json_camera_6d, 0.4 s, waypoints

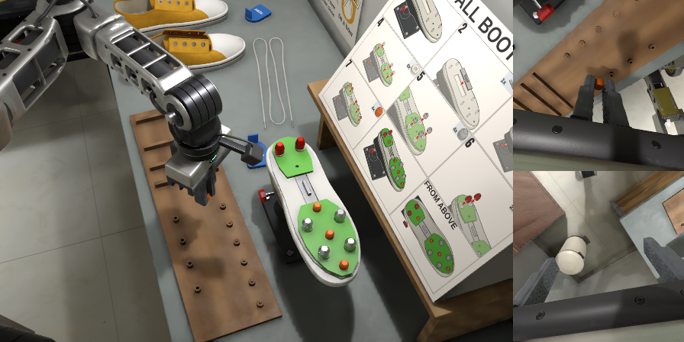R -147 245 464, 0 61 79, 9 -79 61, 110. L -85 37 895, 0 61 79, -52 67 -53, 12. Base. Camera 873, 0 -61 -79
{"right": {"position": [-0.147, 0.245, 0.464], "rotation": [-0.996, -0.070, 0.052, 0.088, -0.787, 0.610], "gripper": 0.110}, "left": {"position": [-0.085, 0.037, 0.895], "rotation": [0.856, 0.410, -0.316, -0.517, 0.674, -0.528], "gripper": 0.012}, "base": [0.000, 0.000, 0.000]}

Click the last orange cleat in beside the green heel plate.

{"right": {"position": [-0.147, 0.245, 0.464], "rotation": [-0.996, -0.070, 0.052, 0.088, -0.788, 0.610], "gripper": 0.110}, "left": {"position": [0.018, -0.018, 0.871], "rotation": [0.957, 0.231, -0.175, -0.290, 0.757, -0.586], "gripper": 0.000}, "base": [0.000, 0.000, 0.000]}
